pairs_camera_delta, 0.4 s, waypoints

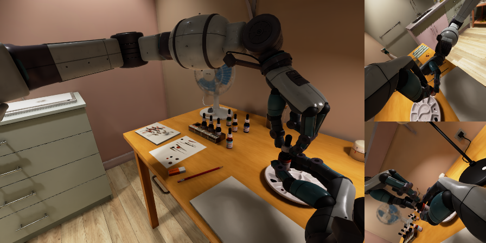R 244 100 395, -25 -37 90, 96 -17 20, 19, tips 20 38 153, 33 76 155, 10 77 154. L 238 51 381, 8 91 40, -44 -33 84, 4, tips 22 -41 153, 24 -76 154, 9 -56 79. Base. Camera 410, -7 -91 -40

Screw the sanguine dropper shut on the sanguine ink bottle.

R: position x=+0 y=+0 z=+0 grip=-14 thumb thumb_x=+5 thumb_y=+34 thumb_z=-13 index index_x=-2 index_y=-17 index_z=-6 middle middle_x=-1 middle_y=-16 middle_z=-7 | L: position x=+1 y=+2 z=-1 rotation rx=+2.4 ry=+36.7 rz=+16.4 grip=-4 thumb thumb_x=+1 thumb_y=-12 thumb_z=-4 index index_x=+2 index_y=+12 index_z=-4 middle middle_x=+0 middle_y=+0 middle_z=+0 | base forward=+0 left=+0 turn_left=+0.0
